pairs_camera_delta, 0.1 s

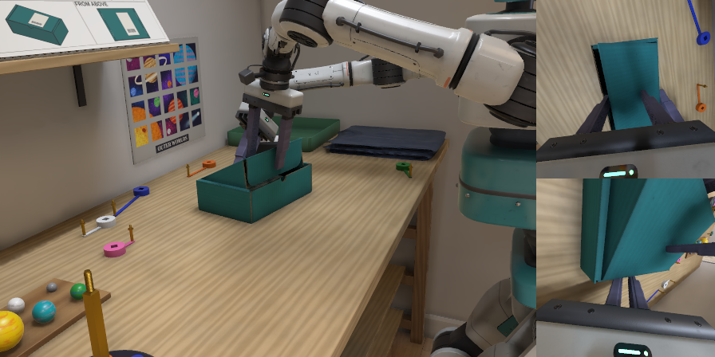R -75 -18 1264, -34 90 -26, -47 -41 -78, 13. L -7 -48 1149, -12 90 41, -79 -33 51, 71. Base. Camera 1216, -4 -95 -31

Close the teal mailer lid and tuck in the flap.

R: position x=+1 y=+1 z=-1 rotation rx=-0.1 ry=-0.2 rz=-0.3 | L: position x=-1 y=+2 z=+1 rotation rx=+0.3 ry=-0.2 rz=+0.6 grip=-1 | base forward=+0 left=+0 turn_left=+0.0
